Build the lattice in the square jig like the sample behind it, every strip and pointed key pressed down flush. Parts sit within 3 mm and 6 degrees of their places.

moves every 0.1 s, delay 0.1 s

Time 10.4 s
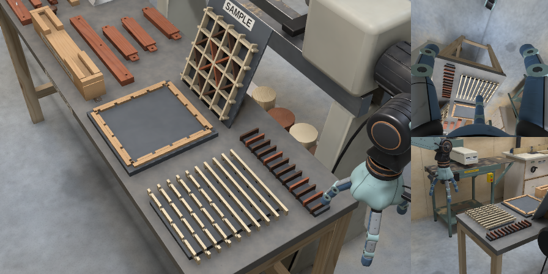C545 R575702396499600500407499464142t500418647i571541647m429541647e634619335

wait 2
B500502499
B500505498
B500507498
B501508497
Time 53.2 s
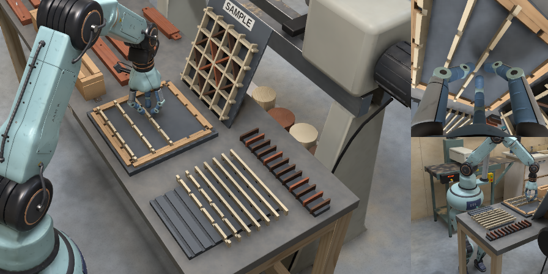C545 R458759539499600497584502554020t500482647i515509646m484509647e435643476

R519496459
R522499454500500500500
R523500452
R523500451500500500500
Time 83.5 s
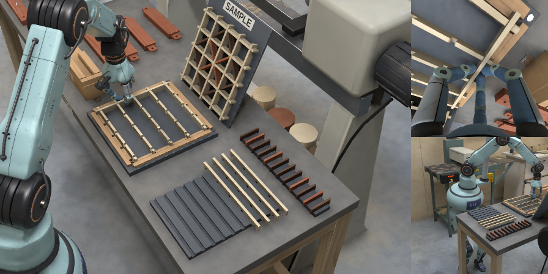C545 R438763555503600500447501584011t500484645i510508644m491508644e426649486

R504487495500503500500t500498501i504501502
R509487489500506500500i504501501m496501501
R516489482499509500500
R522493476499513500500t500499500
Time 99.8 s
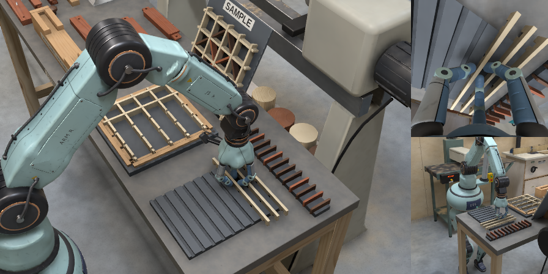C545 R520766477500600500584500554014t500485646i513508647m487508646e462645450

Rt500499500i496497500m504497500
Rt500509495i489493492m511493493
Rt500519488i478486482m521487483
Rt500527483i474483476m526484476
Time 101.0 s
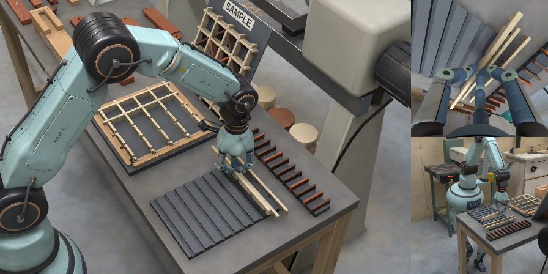C545 R519754478500600500583500556001t500488645i505505643m495505643e456639448

R478490519500485500500
R475496522500482500500
R473500523500481500500
R471501524500481500500
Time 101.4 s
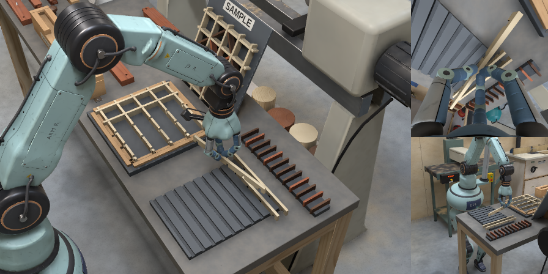C545 R508749487501600500565499576001t500488645i505505643m495505643e448635450

R471500524500481501500
R472500523500481501500
R472500524500481500500
R472500524500481500500
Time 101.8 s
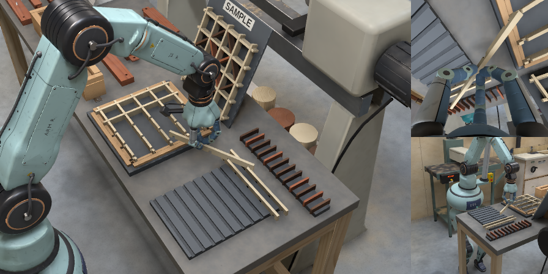C545 R497749496501600500544500590001t500488645i505505643m495505643e444634452

R472500524500481500500
R472500523500481500500
R472500523500481501500
R472500523501481501500
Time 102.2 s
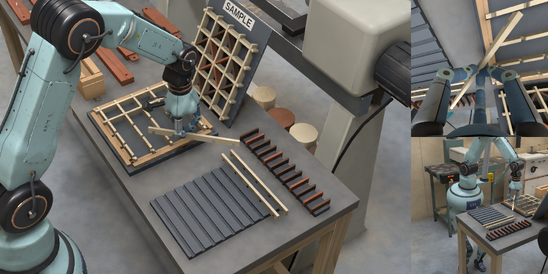C545 R484749506502600500516500599001t500488645i505505643m495505643e439633455

R472500524501480500500
R472500524500481500500
R471500524500481500500
R472500524500481500500
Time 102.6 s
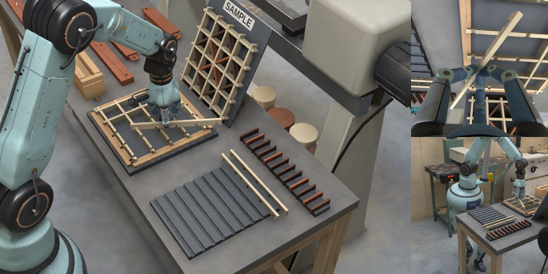C545 R472749517502600500486500599001t500488645i505505643m495505643e435633459

R473500523500481501500
R474500521500482501500
R477500519501485500500
R482501515501488500500
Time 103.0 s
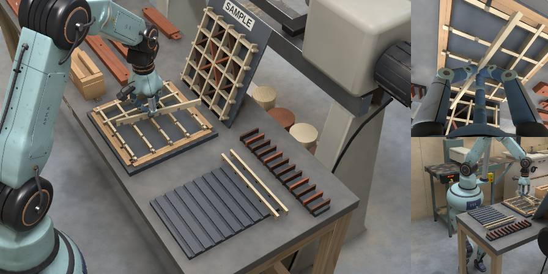C545 R459749527501600500458500591001t500488645i505505643m495505643e432634463

R488505510500492500500
R493509506500495500500
R497513503
R499514501501499501500
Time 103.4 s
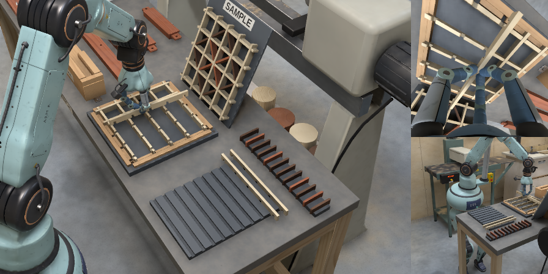C545 R453752532502600501446500584001t500488645i505505643m495505643e431636468

R500513500
R500511500500500500500
R500507500
hold
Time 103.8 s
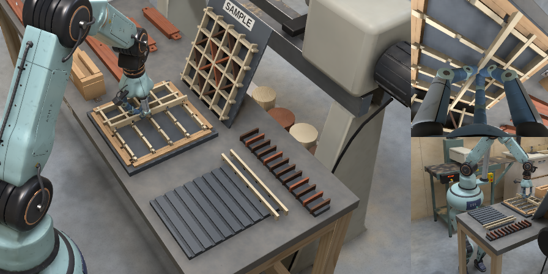C545 R453757532501600501446499584001t500488645i505505643m495505643e432637469

hold
hold
R500501500500500499500
R500502500499500498500
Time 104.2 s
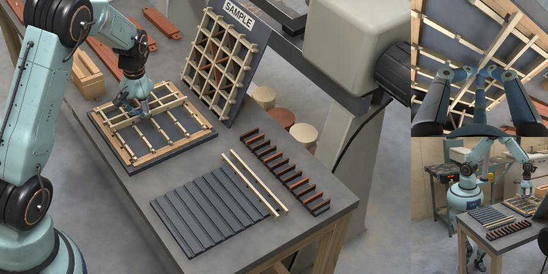C545 R453758532502600501446500584001t500488645i505505643m495505643e432638470

R500503500499500498500
R500505500499499498500
R500506500
R500506500500500500500
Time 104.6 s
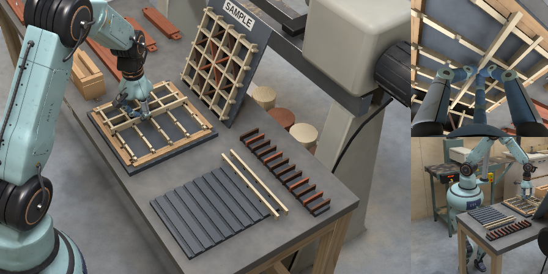C545 R453760532504600500445502584001t500488645i505505643m495505643e432639471

R500505500
R500505500
R500505500
R500505500
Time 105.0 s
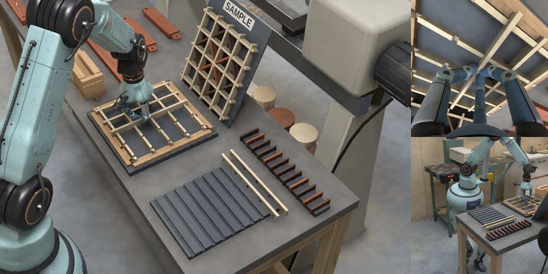C545 R453762532504600500445502584001t500488645i505505643m495505643e432639472

R500505500
R500504500
hold
hold
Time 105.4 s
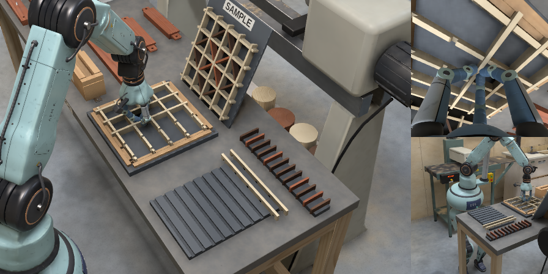C545 R453764532504600500445502584001t500488645i505505643m495505643e432640473

R500500500
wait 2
Rt500513493i487491490m513491490
Rt500499500i499500500m501500500
Rt500498500i502501500m498501500
Rt500497500i503502500m497502500
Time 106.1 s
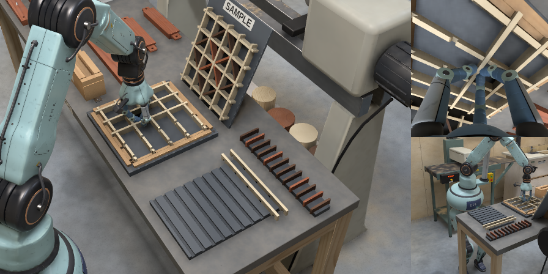C545 R453764532504600500445502584004t500486646i506506644m494506644e432640473

hold
hold
Ri501500500
Rt500501500
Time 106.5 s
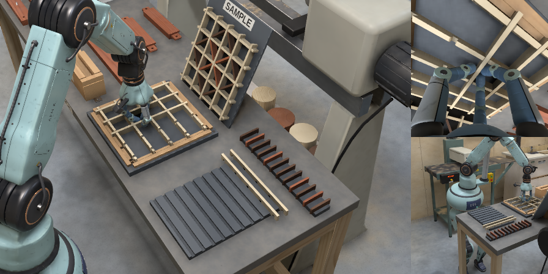C545 R453764532504600500445502584009t500484645i508507644m491507644e432640473

hold
R500499500
R500497500
R500495500
R501492499
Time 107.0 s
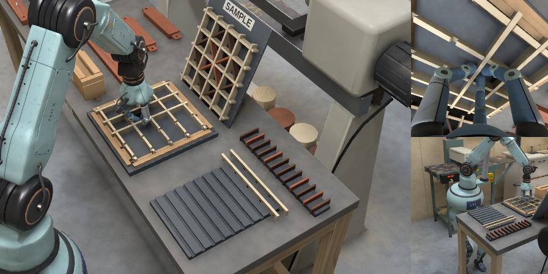C545 R453763532504600500445502584009t500485645i508507644m491507644e432640473

R502489499500501500500
R505487496500504500500t500499500i504501501m496501501
R510487493500507500500t500498501i506502502m495501502
R516491488500510501500t500497501i506502502m495501502
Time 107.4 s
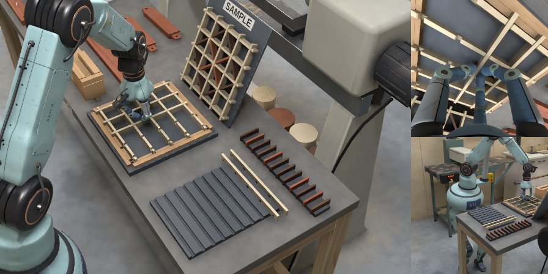C545 R455758531504600500449502586011t500485645i510508644m489508644e432637469

R522495484500514501500i504501502m496501502
R527498481500516500500
R529499480500517500500
R529500480500518500500i501500500
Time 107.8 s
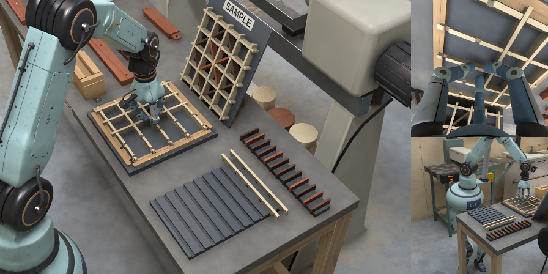C545 R464756525503600500465501594019t500482646i515509646m485509646e435636466

R528500480500518500500
R529500479500518500500
R529500479500518500500
R529500480500518500500
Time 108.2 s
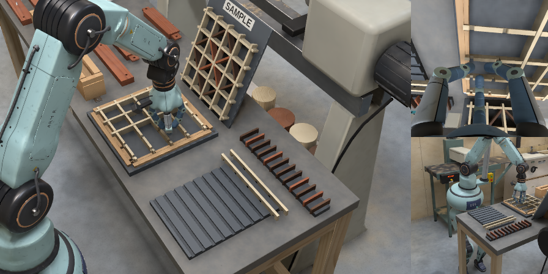C545 R476756516502600499492501600020t500482646i516509646m485509646e439636462

R529500480500518500500
R529500479500518500500
R529500479500518500500
R528500479500518500500
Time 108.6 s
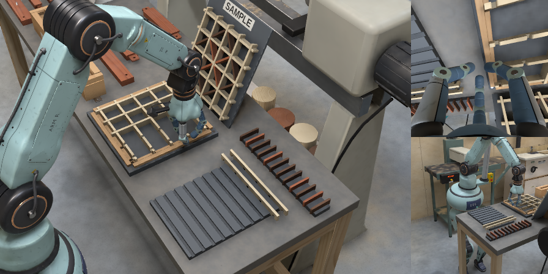C545 R491756505501600499523500597020t500482646i516509646m485509646e446637458

R529500479500518500500
R529500480500518500500
R529500480500518500500
R529500479500518500500
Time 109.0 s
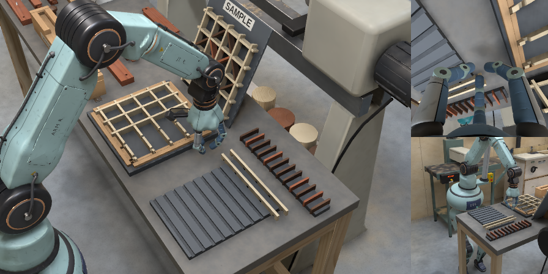C545 R502756498500600499546500589020t500482646i516509646m485509646e450639456

R529500479500518499500
R528501480500518499500
R527502480500518500500
R525504482500515500500
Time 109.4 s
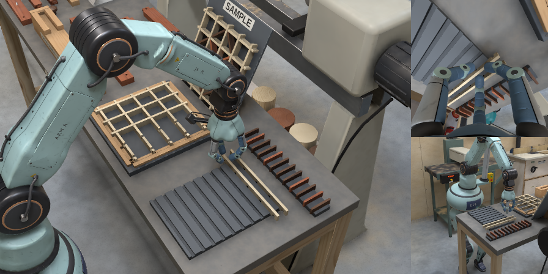C545 R515756489500600500569500572020t500482646i516509646m485509646e456641453

R522506485500513499500
R516508488500510500500
R510508493500506500500
R506507496500504499500
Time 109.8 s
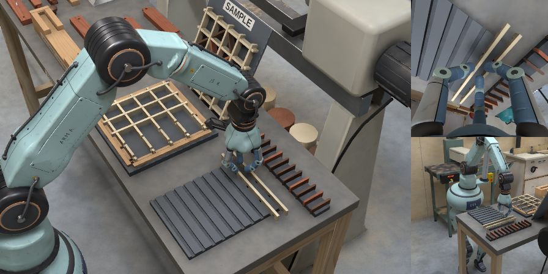C545 R525759482500600500582500557020t500482646i516509646m485509646e462645451

R502505498
hold
R500501501
hold
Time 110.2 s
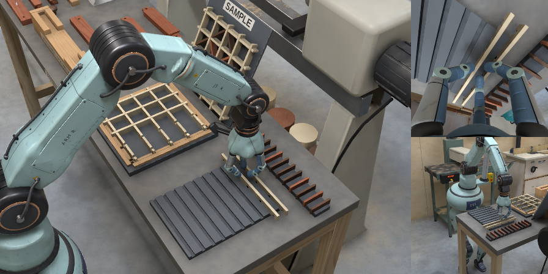C545 R526761481500600500584500554020t500482646i516509646m485509646e463646451

R500500500
hold
R500501500
R500505500
R500508500
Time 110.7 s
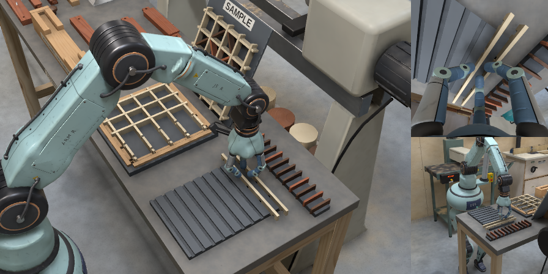C545 R526761481501600500584500554020t500482646i516509646m485509646e463647451

R500510500500500501500
R500509500
R500507500
R500504500
